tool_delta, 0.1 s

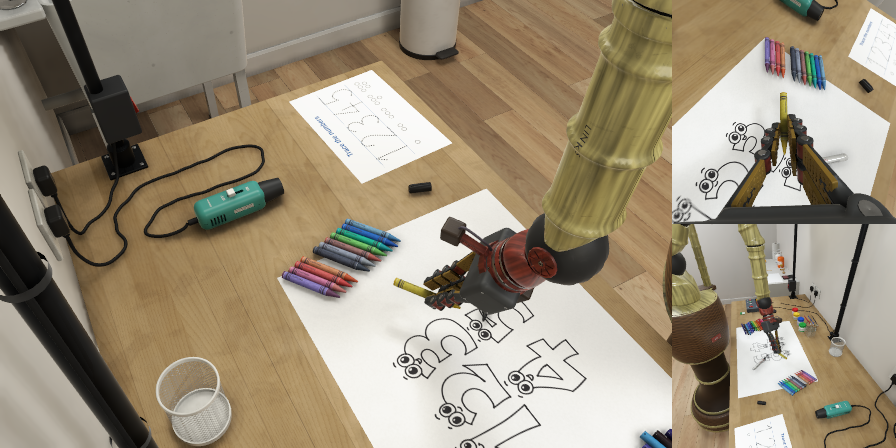R 116 752 533, -37 84 39, 46 -20 87, 12. Camera 835, -3 74 67, 100 4 0

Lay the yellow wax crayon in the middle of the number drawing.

R455485478500500500495
